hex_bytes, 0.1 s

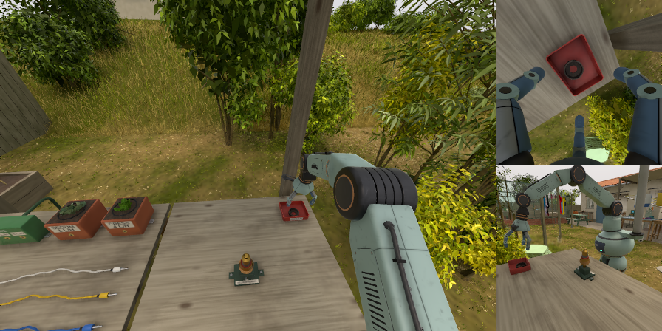R 251 631 595, 1 98 21, 82 -12 55, 114, tips 0 -65 146, 56 33 147, -56 33 147. Base. Camera 1576, 0 59 81, 100 0 0

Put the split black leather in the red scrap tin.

7CF7D96D97658CE800315800800800800800800800800800800800800
